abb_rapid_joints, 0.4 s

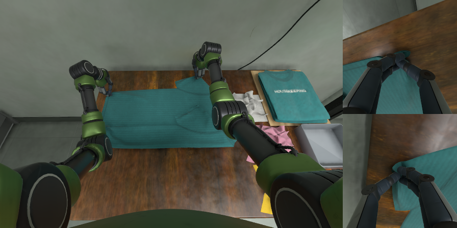R joints -3 45 52 14 -61 157, 777 -157 25, -3 -1 -100, -92 -40 3, 0, tips 0 -8 145, 12 3 147, -12 5 147. L joints 17 26 84 24 -79 142, 651 354 23, -3 1 -100, 92 -39 -3, 0, tips 0 1 144, 12 1 145, -12 -5 147. Torso joints 499. Base. Head 0 60. Camera 102 1 737, 49 0 -87, 0 -100 0
T_ROB_R: MoveAbsJ [-3.4,44.7,51.9,14.3,-60.6,156.7], vmax, fine, tool0;
T_ROB_R: g_MoveTo 0.0;
T_ROB_R: Set_thumb [0.0,-7.5,145.4];
T_ROB_R: Set_index [11.5,3.3,146.9];
T_ROB_R: Set_middle [-11.5,4.7,146.7];
T_ROB_L: MoveAbsJ [17.2,25.8,84.1,23.9,-79.5,142.1], vmax, fine, tool0;
T_ROB_L: g_MoveTo 0.0;
T_ROB_L: Set_thumb [0.0,1.1,143.9];
T_ROB_L: Set_index [11.5,1.1,145.0];
T_ROB_L: Set_middle [-11.5,-4.6,147.5];
Set_torso [498.8];
Set_base [0.0,0.0,0.0];
Set_head [0.0,60.1];

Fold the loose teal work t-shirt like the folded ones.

T_ROB_R: MoveAbsJ [-3.5,40.1,67.1,13.3,-70.5,159.0], vmax, fine, tool0;
T_ROB_R: Set_thumb [0.0,21.7,126.2];
T_ROB_R: Set_index [11.5,-20.5,132.8];
T_ROB_R: Set_middle [-11.5,-18.6,133.5];
T_ROB_L: MoveAbsJ [17.6,25.1,87.4,24.2,-81.5,142.7], vmax, fine, tool0;
T_ROB_L: Set_thumb [0.0,-24.2,126.7];
T_ROB_L: Set_index [11.5,20.4,133.1];
T_ROB_L: Set_middle [-11.5,20.9,132.9];
Set_head [0.1,60.1];
